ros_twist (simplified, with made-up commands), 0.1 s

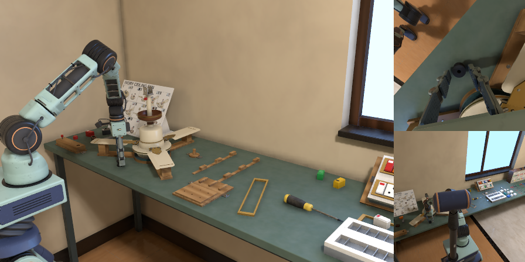R 520 184 31, 0 0 -100, 50 87 0, 48. Base. Camera -428 -1174 689, 69 65 -31, 68 -74 -3

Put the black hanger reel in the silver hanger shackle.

twist: {linear: {x: 0.000, y: -0.005, z: -0.016}, angular: {x: 0.00, y: 0.00, z: 0.00}}
gripper: {position: 0.048}
cmd_vel: {linear: {x: 0.000, y: 0.000}, angular: {z: 0.00}}
